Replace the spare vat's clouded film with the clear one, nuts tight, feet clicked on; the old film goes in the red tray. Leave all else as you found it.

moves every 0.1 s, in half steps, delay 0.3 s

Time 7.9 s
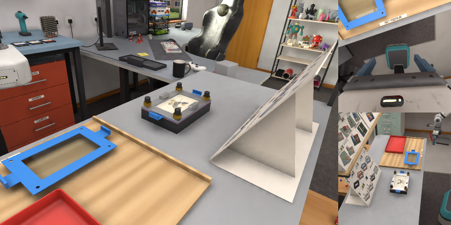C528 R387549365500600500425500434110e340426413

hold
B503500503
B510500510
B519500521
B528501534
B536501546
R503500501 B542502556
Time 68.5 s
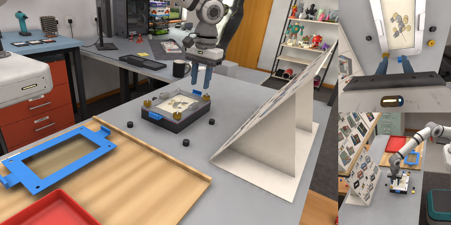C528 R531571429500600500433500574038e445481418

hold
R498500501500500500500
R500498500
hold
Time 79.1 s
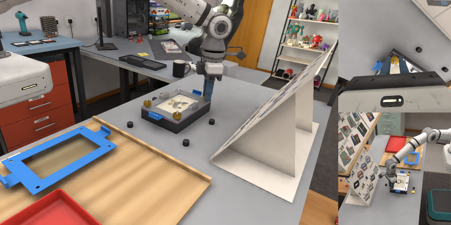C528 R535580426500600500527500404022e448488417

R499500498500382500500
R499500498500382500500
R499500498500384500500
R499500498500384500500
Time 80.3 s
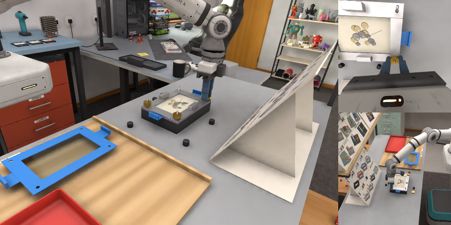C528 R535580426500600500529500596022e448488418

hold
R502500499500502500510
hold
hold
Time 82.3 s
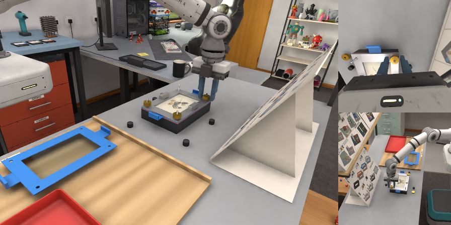C528 R535580426500600500570500429032e448488417

R500498500500616500500
R498498501500618500500
R500500500500618500500
R500500500500616500500
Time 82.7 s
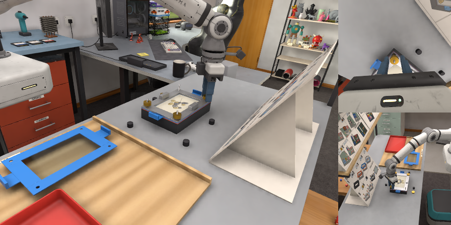C528 R535580426500600500493500400032e448488417

R500500500500616500500
R500498500500618500500
R500498500500618500500
R500500500500608500481
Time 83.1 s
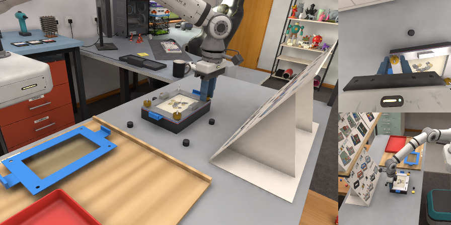C528 R535580426500600500420500440032e448488417

R500500500500568500500
R498500501500526500500
hold
R500498500500492500500
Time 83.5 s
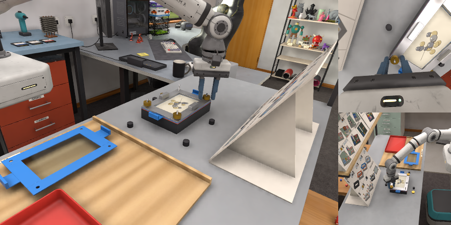C528 R535580426500600500400500509023e448488417

R500498500500452500500
R500498500500410500500
R500498500500388500500
R498498501500384500500
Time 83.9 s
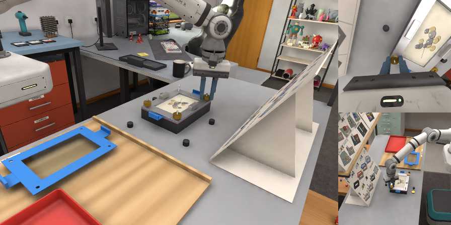C528 R535580426500600500400500496022e448488417

R498498501500382500500
R498498501500382500500
R498498501500382500500
R498498501500384500500
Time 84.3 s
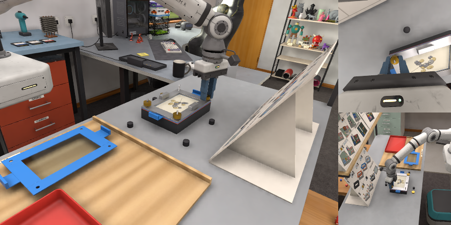C528 R535580426500600500436500423022e448488417

R497498499500384500500
R497498499500382500500
R497498499500382500500
R497498499500384500500
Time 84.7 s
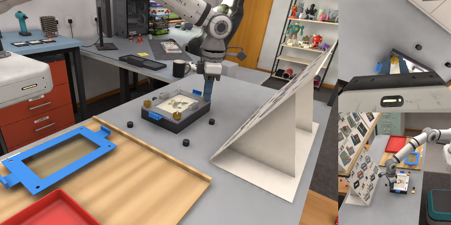C528 R535580426500600500516500401022e448488417

R497498499500384500500
R497498499500384500500
R499498498500382500500
R499498498500382500500
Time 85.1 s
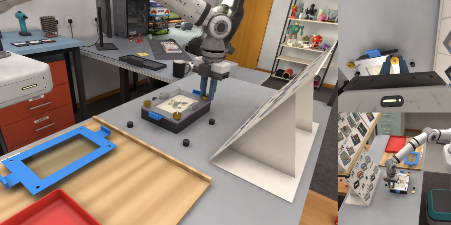C528 R535580426500600500585500448022e448488418

R499498498500384500500
R499498498500384500500
R499498498500382500500
R499498498500382500500
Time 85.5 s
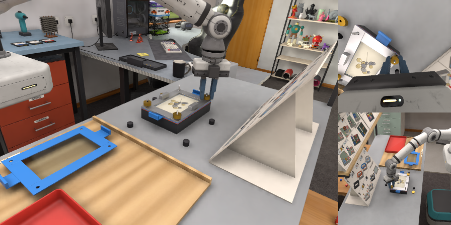C528 R535580426500600500592500540022e448488418

R499498498500384500500
R501498497500392500500
R501498497500430500500
hold
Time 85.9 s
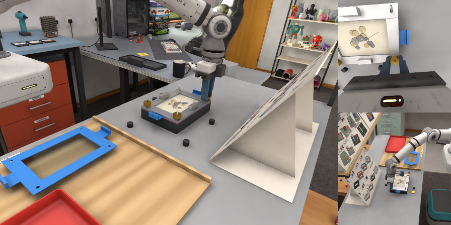C528 R535580426500600500540500592022e448488417

R500498500500496500500
hold
R500498500500500500510
hold
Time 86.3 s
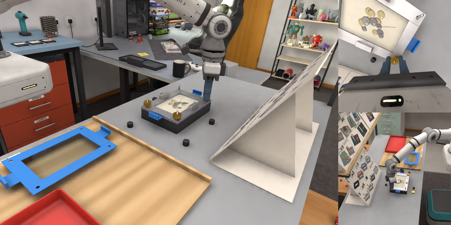C528 R535580426500600500510500600022e448488417

hold
hold
R500500500500508500500
R500500500500548500500
R500500500500590500500
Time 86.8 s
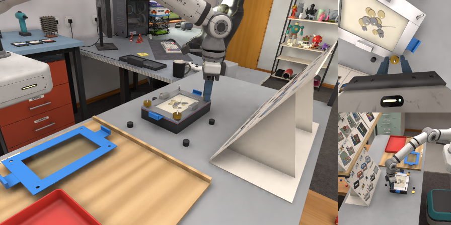C528 R535579426500600500509500600032e448488417

R500500500500612500500
R498500501500618500500
R498500501500618500500
R500498500500616500500
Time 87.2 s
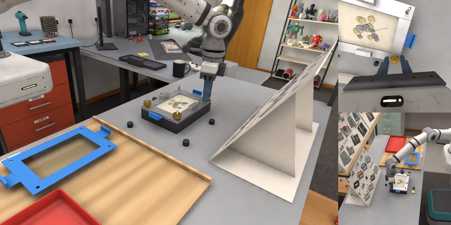C528 R535579426500600500560500580032e448488417

R500500500500616500500
R500500500500618500500
R500500500501618502500
R498498501501616502500
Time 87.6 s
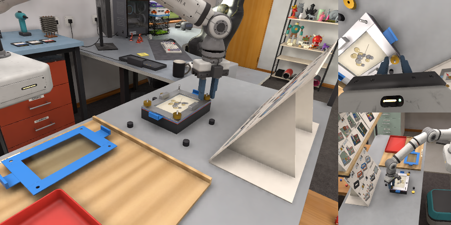C528 R535579426500600500598500518032e448488417

R500500500500616500500
R500498500500616500500
R500500500500616500500
R500500500500618500500
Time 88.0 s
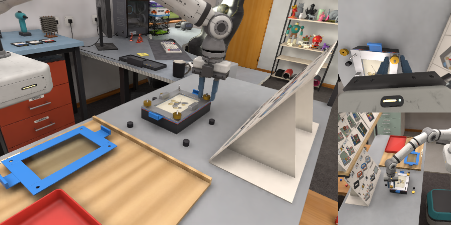C528 R535580426500600500578500437032e448488417

R498500501500618500500
R498498501500616500500
R500498500501616502500
R500500500501618502500
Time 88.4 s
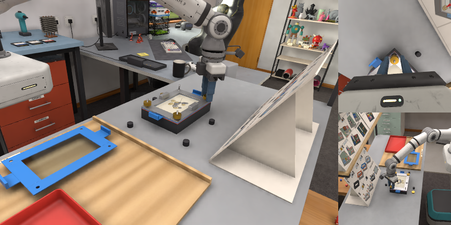C528 R535580426500600500503500400032e448488417

R500500500500618500500
R500500500500616500500
R500498500500616500500
R500500500500608500481
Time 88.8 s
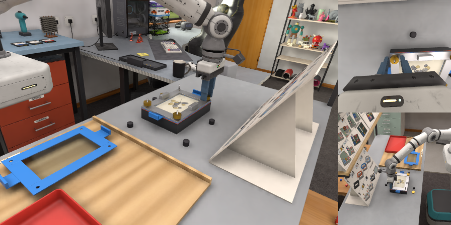C528 R535580426500600500426500432032e448488417

R500500500500570500500
hold
hold
hold
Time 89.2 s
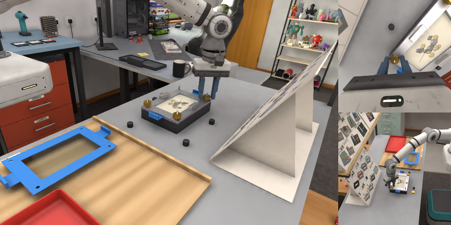C528 R535580426500600500400500505031e448488417

hold
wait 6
R498500501500454500500
R498500501500406500500
R498500501500384500500
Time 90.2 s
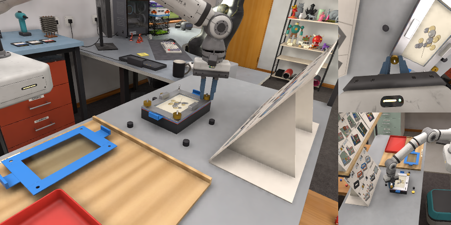C528 R535580426500600500400500509022e448488417

R498500501500384500500
R498500501500384500500
R498500501500382500500
R498500501500382500500
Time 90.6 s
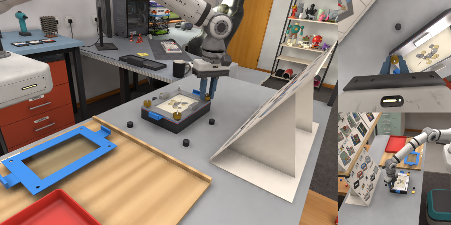C528 R535580426500600500421500439022e448488417

R498500501500384500500
R498500501500384500500
R498500501500382500500
R498500501502382499500
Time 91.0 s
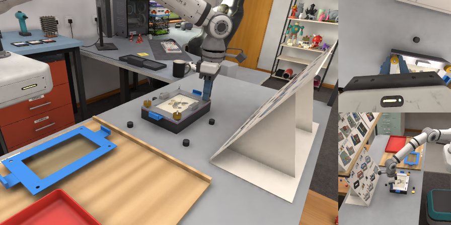C528 R535580426500600500484500401022e448488417

R498500501502384499500
R498500501500384500500
R498500501500382500500
R498500501500382500500
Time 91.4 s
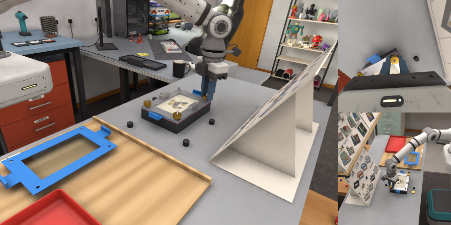C528 R535580426500600500564500423022e448488417

R498500501500384500500
R497500499500384500500
R497500499500382500500
R498500501500382500500
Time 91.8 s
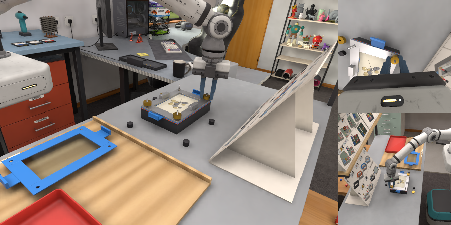C528 R535579426500600500600500509022e448488417

R498500501500382500500
R500500500500384500500
R500500500500392500500
R500498500500430500500
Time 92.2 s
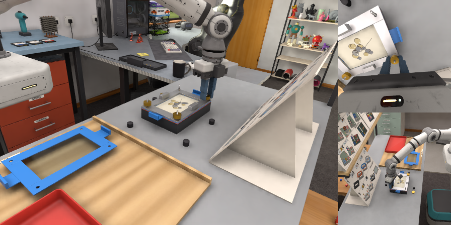C528 R535579426500600500567500575022e448488417

R500496500
R500496500500496500500
hold
hold
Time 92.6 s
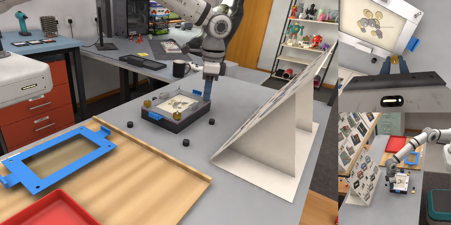C528 R535579426500600500510500600022e448488417

R500490500500506500500
R498480501500516500500
R498470501500538500500
R499468498500562500500
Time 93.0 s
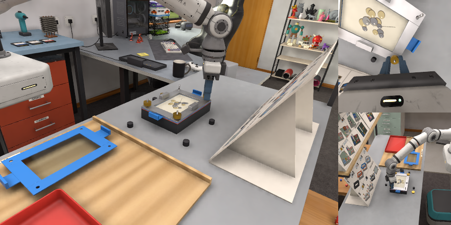C528 R535579426500600500511500599022e448488417

R506470494500576500500
R514476485500584500500
R524488475500596500500
R533496466500606500500
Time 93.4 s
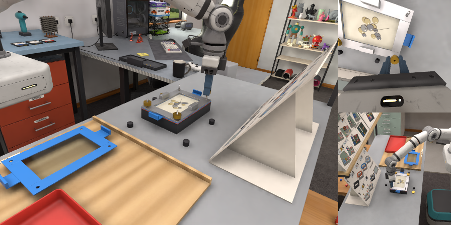C528 R535573426500600500542500591022e447485417

R536502463500610500500
R534506463500612500500
R525518475500612500500
R514532485500612500500
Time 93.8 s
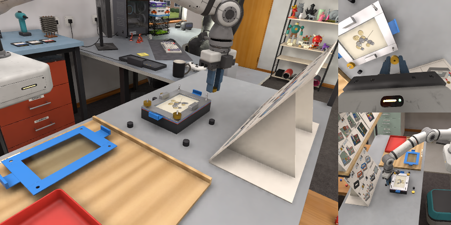C528 R541571420500600500592500540022e451494414

R506546494500612500500
R501550497500612500500
R500552500500608500500
R498548501500600500500
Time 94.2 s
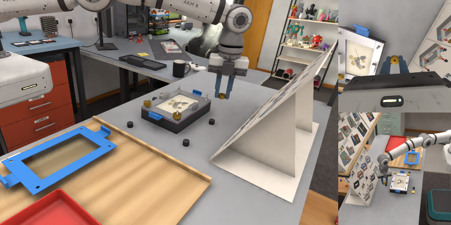C528 R545576415500600500592500460022e453505412

R499538503500580500500
R500526500500556500500
R500520500500528500500
R500522500500510500500
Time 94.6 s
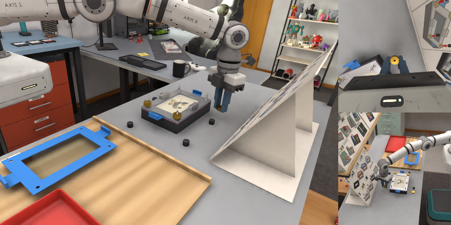C528 R545587415500600500534500406022e454510412

R500514500
hold
hold
R500502500500500500516
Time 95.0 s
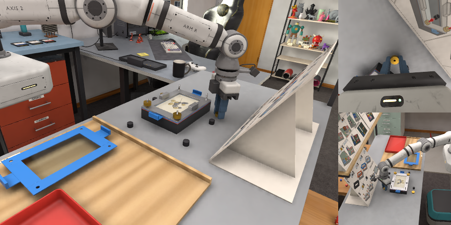C528 R545591415500600500521500402022e454513412

hold
hold
hold
hold
hold
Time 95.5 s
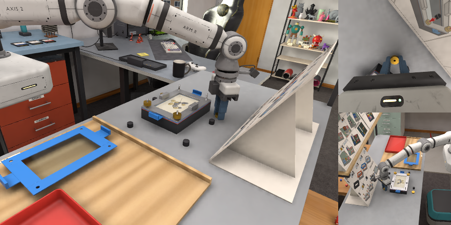C528 R545591415500600500521500402033e454513412

R500488500500512500500
R500472500500532500500
R500452500500558500500
R498436501500582500500
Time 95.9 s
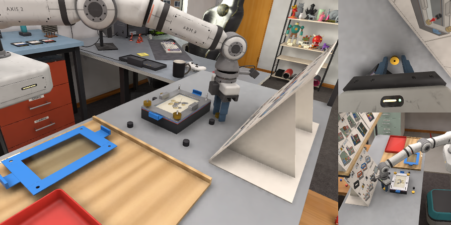C528 R545591415500600500518500402038e454512412

R495428497500596500500
R487430494500602500500
R474448483501604502500
R457468472501606502500
